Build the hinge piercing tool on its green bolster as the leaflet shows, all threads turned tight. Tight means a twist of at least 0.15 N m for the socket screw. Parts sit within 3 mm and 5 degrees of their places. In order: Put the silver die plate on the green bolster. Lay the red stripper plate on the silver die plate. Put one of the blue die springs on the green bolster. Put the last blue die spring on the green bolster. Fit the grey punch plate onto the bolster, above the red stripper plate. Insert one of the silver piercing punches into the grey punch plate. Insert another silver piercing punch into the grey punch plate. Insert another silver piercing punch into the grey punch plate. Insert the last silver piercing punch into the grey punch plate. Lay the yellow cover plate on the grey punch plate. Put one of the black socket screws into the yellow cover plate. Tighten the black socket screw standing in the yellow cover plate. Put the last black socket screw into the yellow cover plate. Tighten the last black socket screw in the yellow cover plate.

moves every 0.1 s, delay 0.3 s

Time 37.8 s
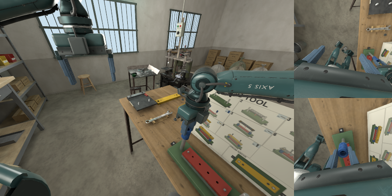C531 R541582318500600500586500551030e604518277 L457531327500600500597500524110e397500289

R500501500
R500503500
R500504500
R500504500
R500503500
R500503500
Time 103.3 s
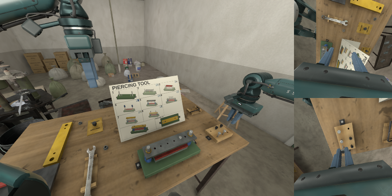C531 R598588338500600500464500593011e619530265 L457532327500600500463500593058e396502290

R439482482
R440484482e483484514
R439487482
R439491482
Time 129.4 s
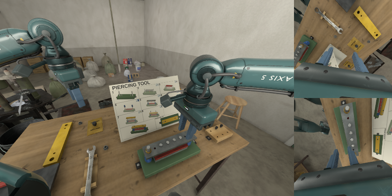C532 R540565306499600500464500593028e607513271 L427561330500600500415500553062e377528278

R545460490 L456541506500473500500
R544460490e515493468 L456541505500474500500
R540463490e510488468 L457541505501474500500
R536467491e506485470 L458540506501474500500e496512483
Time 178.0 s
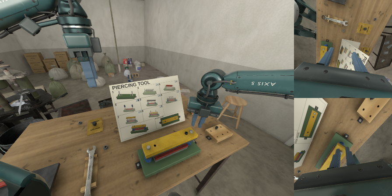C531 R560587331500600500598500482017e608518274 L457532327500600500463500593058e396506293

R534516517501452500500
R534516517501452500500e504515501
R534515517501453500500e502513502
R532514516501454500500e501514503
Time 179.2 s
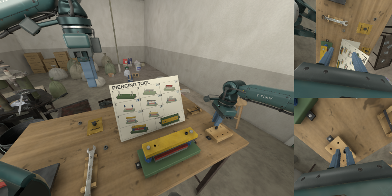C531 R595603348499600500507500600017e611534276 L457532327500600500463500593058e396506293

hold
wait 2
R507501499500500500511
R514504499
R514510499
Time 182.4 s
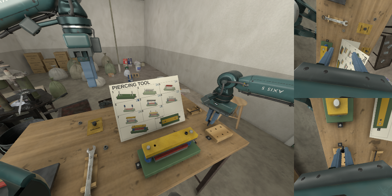C531 R572587336500600500436500577011e612526273 L457532327500600500463500593058e396506293

R459489483499469500500e485490510
R459496483499468500500
R455499481500465500500
R449502479500462500500
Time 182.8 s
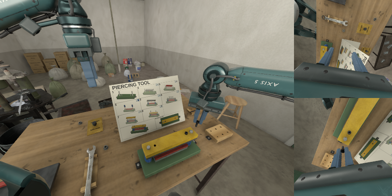C531 R552580328500600500406500534011e607521276 L457532327500600500463500593058e396506293

R446503478500459500500
R446504478500459500500
R450504479500462501500
R459504483499468501500e471500514
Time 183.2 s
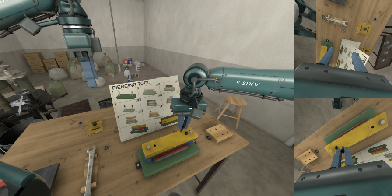C532 R528580318501600500404501471011e597521283 L457532327500600500463500593058e396506293

R468504487499475500500
R478504491500483500500
R486504494500489500500
R493502497
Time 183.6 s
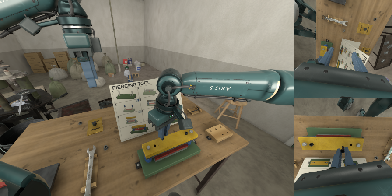C531 R512582311501600500424500435011e584522290 L457532327500600500463500593058e396506293

hold
R500500500
hold
hold
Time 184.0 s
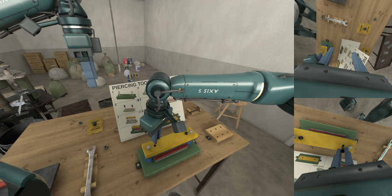C531 R508583309501600500431500428011e581522291 L457532327500600500463500593058e396506293

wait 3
R500501500
R500503501
R499505501
R499506500
R499506500
R499506500
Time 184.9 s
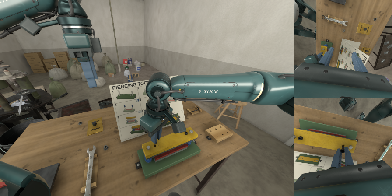C531 R508584310501600500431500428011e581523292 L457532327500600500463500593058e396506293

R500505500
R500505500
R500506500
R500506500
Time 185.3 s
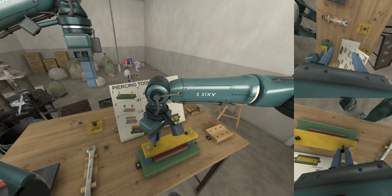C531 R508586310501600500431500428011e581524292 L457532327500600500463500593058e396506293

R500505500
R500505500
R500506500
R500506500
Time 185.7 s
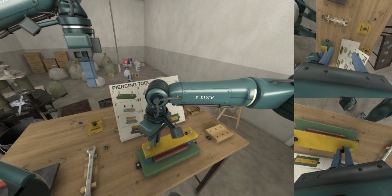C531 R508589310500600500431500428011e581526292 L457532327500600500463500593058e396506293

R500505500
R500505500
R500504500501499501500
R500500500500500500500
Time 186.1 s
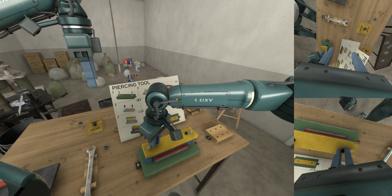C531 R508591310501600500431500428011e581527293 L457532327500600500463500593058e396506293

hold
hold
hold
hold
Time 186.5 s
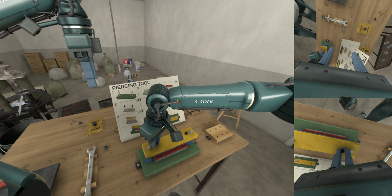C532 R508591310501600500431500428011e581527293 L457532326500600500463500593058e396506293

hold
R500500500501524501500
R500500500501548501500
R500500500500558500500
R500500500500558500500
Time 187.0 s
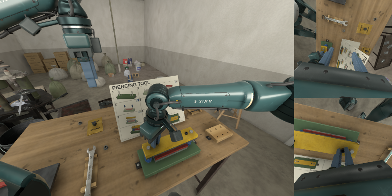C532 R508591310500600500422500438011e581527292 L457532327500600500463500593058e396506293

R499500500500559500500e497489498
R499500500500559500500
R499500500500559500500
R499500500500559500500
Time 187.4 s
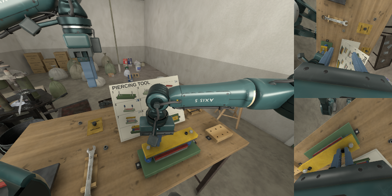C531 R508591310500600500402500518011e580523292 L457532327500600500463500593058e396506293

R499500500501559500500e496487497
R499500500501559500500
R498500500500559500500
R498500500500559501500
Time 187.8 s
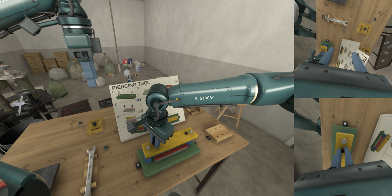C531 R508591310500600500451501587011e579519291 L457532327500600500463500593058e396506293

R498500500501559501500e495485495
R498500500501559500500
R498500501501559500500
R498500501500559500500
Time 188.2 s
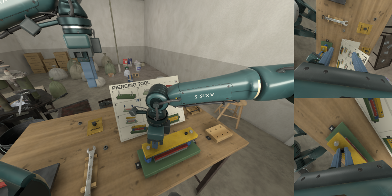C531 R508591310500600499535501594011e577514289 L457532327500600500463500593058e396506293

R498500501501559500500
R498500501501559500500e490482493
R498500501501559501500
R498500501501559500500
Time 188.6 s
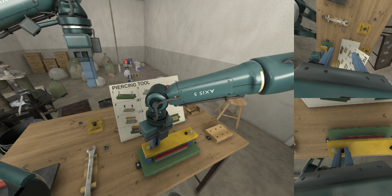C531 R508591310500600499594500534011e574508287 L457532327500600500463500593058e396506293

R498501501500559500500
R499501501500559500500
R499501501501559500500
R499501500501555500500
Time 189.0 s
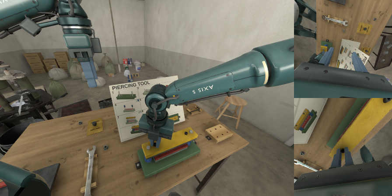C531 R508592310500600500586500450011e570501284 L457532327500600500463500593058e396506293

R499501500500535500500
R499500500500513500500
hold
hold
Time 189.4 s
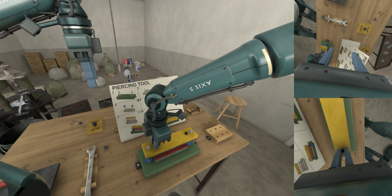C531 R508591310500600500531500405011e564495280 L457532327500600500463500593058e396506293

R499498500500475500510
R500495500500450500505e515511506
R502496501500440500500e517514508
R501499500500439500500e516517509
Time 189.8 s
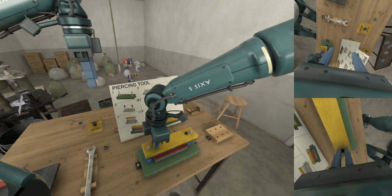C531 R508591310500600500541500409016e565495281 L457532327500600500463500593058e396506293

R500500500500439500500
R500500500500439500500
R501500500500440500500
R501500500500440500500e509515506
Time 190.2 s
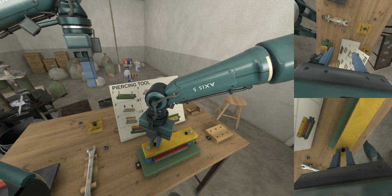C532 R508590310500600500599500486016e572502285 L457532327500600500463500593058e396506293

R500500500499439500500
R500500500500439500500
R500500500500439500500
R500500500500439500500e504511504
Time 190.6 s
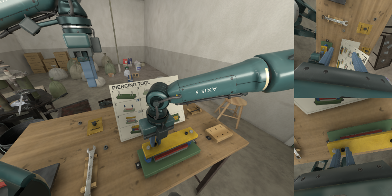C531 R508590310500600500580500560016e576509288 L457532327500600500463500593058e396506293

R500500501500440500500
R500500500500440500500
R500501500500439500500
R500500500500439500500
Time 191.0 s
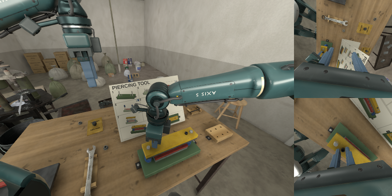C531 R508590310500600500503500600016e579515290 L457532327500600500463500593058e396506293

R500500500500439500500e502508502
R500500500500439499500
R500500500500439499500
R500500500499440500500
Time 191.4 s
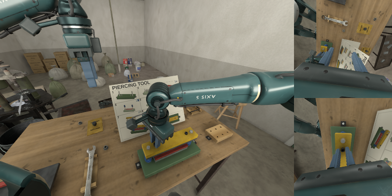C531 R508590310500600500417500556016e580521291 L457532327500600500463500593058e396506293

R501500500499440500500
R500501500500439500500e503507501
R500502500500439500500
R500503500500443500500
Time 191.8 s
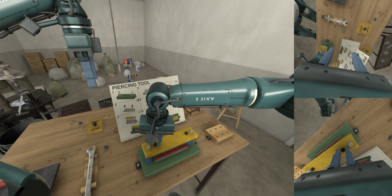C532 R508590310500600500402500482016e581525292 L457532327500600500463500593058e396506293

R500503500500464500500
hold
R500500500500498500500
hold
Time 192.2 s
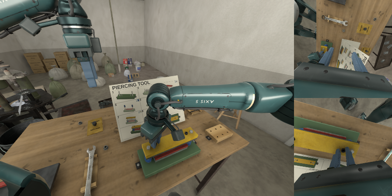C532 R508591310500600500442500418016e582529293 L457532327500600500463500593058e396506293

hold
R500500500500525500483
R500500500500550500500e497491499
R500500501500560500500
R500500501500561500500
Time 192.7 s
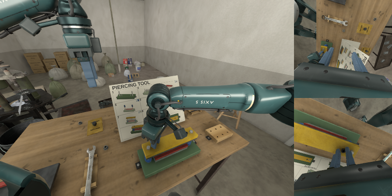C531 R508591309500600500432500427012e582529293 L457532327500600500463500593058e396506293

R500500501500561500500
R500500501501561499500
R500500501501561499500e497489498
R501500501500561500500
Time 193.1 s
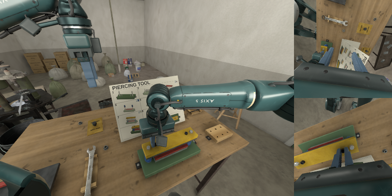C531 R508591309500600500400500495010e581525292 L457532327500600500463500593058e396506293

R501500501500561500500e497488497
R501500501500561500500
R501500501501561500500
R501500501501561499500
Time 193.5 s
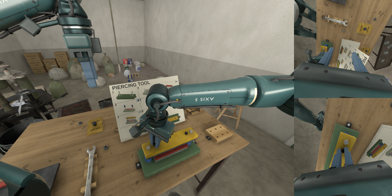C531 R508591309500600499443500582010e580521291 L457532327500600500463500593058e396506293

R501500500500561499500e494485496
R501500500500561500500
R501500500500561500500
R501500500500561499500
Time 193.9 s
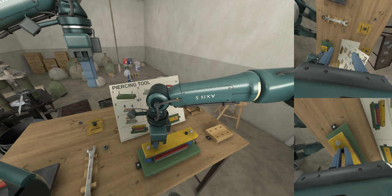C531 R508591310500600500528500596010e578515290 L457532327500600500463500593058e396506293

R500500500500560499500e491483494
R500500500500560500500
R500500500500561500500
R500500499500561500500
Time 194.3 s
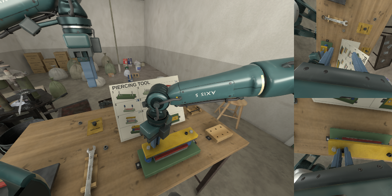C531 R508591310500600500593500538010e576509288 L457532327500600500463500593058e396506293

R500500499500561500500
R500501499500561500500
R499501499500560500500e483480490
R499501500500556500500
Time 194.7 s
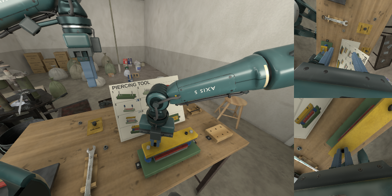C532 R508591310499600500587501451010e572502285 L457532327500600500463500593058e396506293

R499501500500536500500
R499500500500514500500
hold
hold
